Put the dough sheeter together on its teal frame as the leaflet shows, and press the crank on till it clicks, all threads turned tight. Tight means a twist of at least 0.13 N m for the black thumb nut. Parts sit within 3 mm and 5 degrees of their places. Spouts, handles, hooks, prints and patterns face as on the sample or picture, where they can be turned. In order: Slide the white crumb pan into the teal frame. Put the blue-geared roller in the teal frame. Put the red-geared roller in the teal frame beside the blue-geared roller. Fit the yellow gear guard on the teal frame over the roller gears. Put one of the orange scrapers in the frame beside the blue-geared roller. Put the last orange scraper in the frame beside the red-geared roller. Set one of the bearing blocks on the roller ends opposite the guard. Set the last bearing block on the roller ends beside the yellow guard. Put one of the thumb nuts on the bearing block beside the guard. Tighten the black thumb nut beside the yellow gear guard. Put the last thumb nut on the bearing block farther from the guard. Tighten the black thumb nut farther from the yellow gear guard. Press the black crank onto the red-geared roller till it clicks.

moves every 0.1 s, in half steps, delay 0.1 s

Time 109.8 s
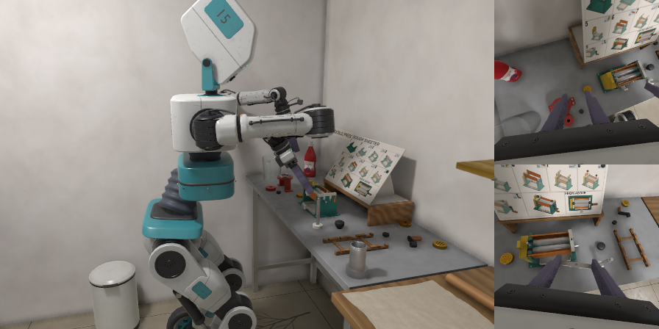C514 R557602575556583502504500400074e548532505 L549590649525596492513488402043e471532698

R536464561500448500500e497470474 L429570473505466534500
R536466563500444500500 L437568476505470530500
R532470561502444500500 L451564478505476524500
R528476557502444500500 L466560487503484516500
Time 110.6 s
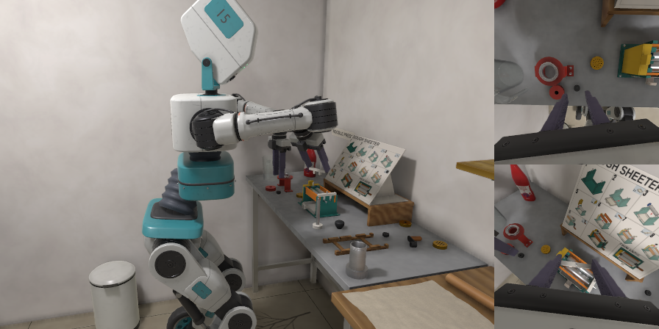C514 R568592598538584540573500432074e547528496 L532614643500600501541501409043e480536696

R503504534502444500500 L502516502
R499512528502446500500
R495516522500446498500 L500502500
R489522518500444498500
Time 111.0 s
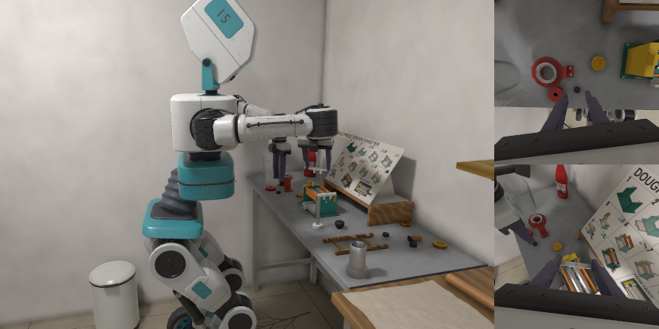C514 R569593605518583552594501467074e548533495 L533617643500600501541501409043e480537695

R485524517500444500500
R485524515500444500500
R488526514500446498500
R492530508500460498500
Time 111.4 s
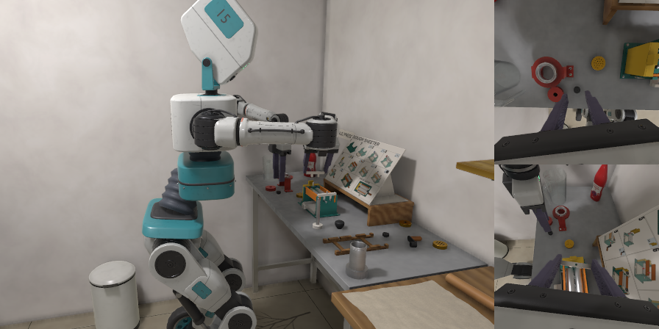C514 R566599609492583555599501513074e548543500 L533617643500600500541501409043e480537695

R494532506500476498500
R496528502500488500500
R498520500500496500500
R500512500
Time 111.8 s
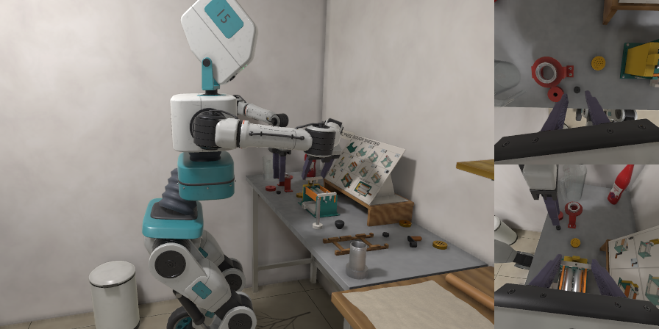C514 R565605609486583554597501524074e548547503 L533617643500600500541500409043e480537695

R500504500
hold
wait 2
R500502500500498500500
R498506500
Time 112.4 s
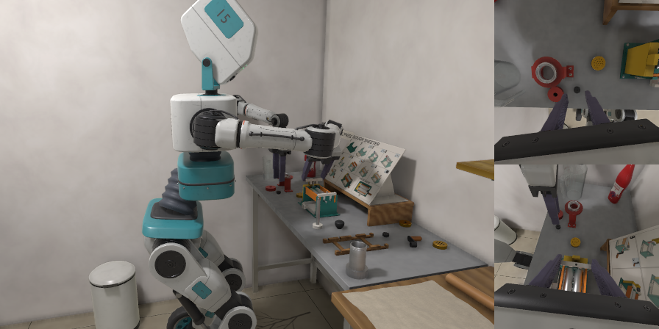C514 R565606609486583554597500524074e548548503 L533617643500600500541500409043e480537695

R498510500
R500512500
R500512500
R500510500
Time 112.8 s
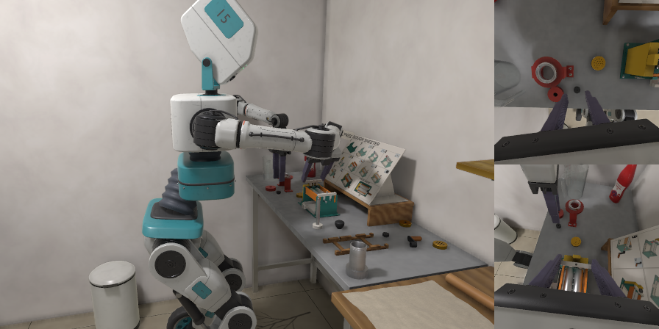C514 R565608609486583554597500525074e548549503 L533617643500600500541500409043e480537695

R500510500
R500512500
R500512500
R500512500500500498500
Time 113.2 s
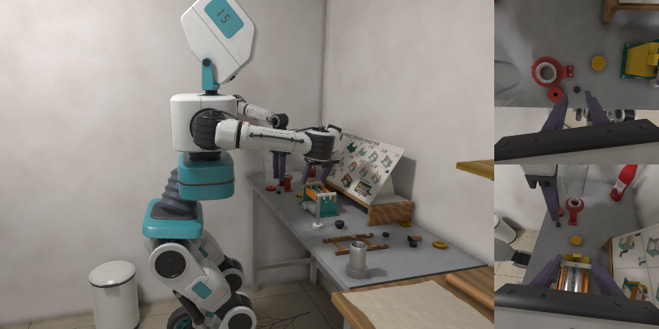C514 R565610610486583554597500525074e548550503 L533617643500600500541500409043e480537695

R500510500
hold
hold
R500502500500500500510
R500502500500500500508
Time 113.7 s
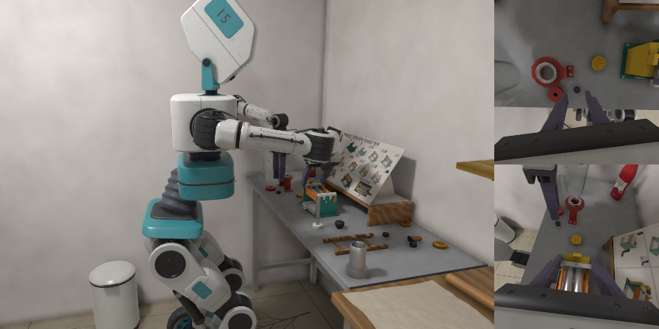C514 R565612610486583554597500525074e548551503 L532617643500600500541500409043e480537695

hold
hold
hold
hold
R502496500 L500504500
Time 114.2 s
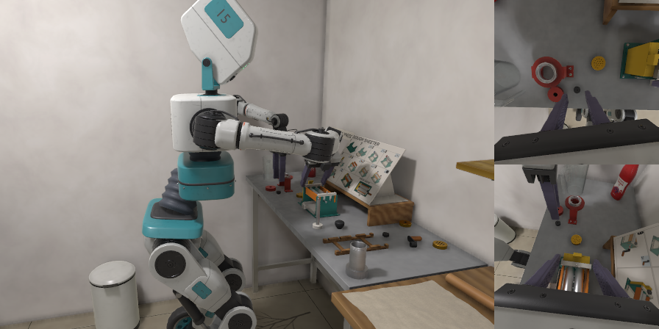C514 R564612609486583554597500525082e548551503 L532617643500600500541500409043e480537695

R502490496 L500512498
R502478492 L500524498498500500500
R504460486 L500538498
R507452474 L500544500
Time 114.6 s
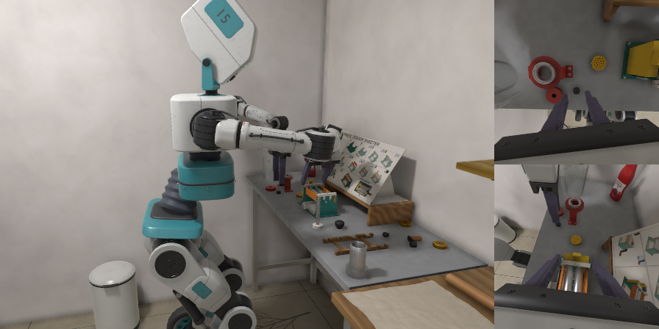C514 R565608608486583554597500525082e548550502 L533621643500600500541500409043e481538695

R508454456 L500540500
R510462434 L500532500
R515470414e491482426 L500524498
R515478402e485488419 L500520498
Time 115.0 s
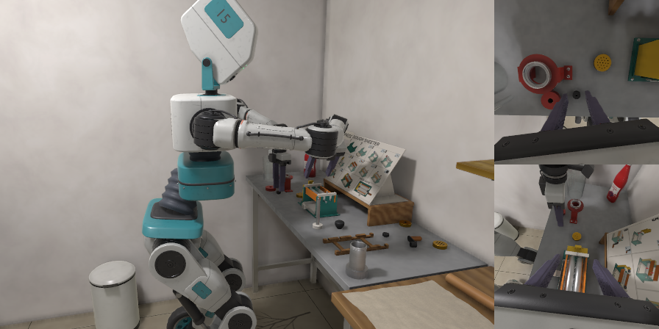C514 R567599597487583554597500525082e548545493 L533629643500600500541500409043e482542695

R518482399e479490417 L500514500
R515484402 L500508502500500498460e500498500
R513484414 L500502500500500500460
R510486432 L500498500500500500460
